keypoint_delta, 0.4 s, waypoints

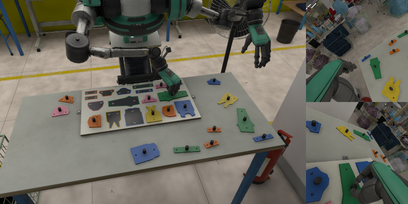R 97 760 900, 0 100 0, 82 0 -58, 3, tips 15 33 125, 16 57 126, 7 45 63, -10 42 56, -22 42 51. L 424 556 891, -1 100 0, -26 -1 96, 96, tips 15 12 123, 21 -106 124, 4 -106 125, -12 -107 122, -28 -104 102. Base. Camera 783, 0 68 74, 100 0 0

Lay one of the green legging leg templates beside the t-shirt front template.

R500500500503501497496501502t501510497i502488496m500500500r500500500l501499501 L500500500501500496499500504i497500500m500533494r500520501l501508504 B500500500
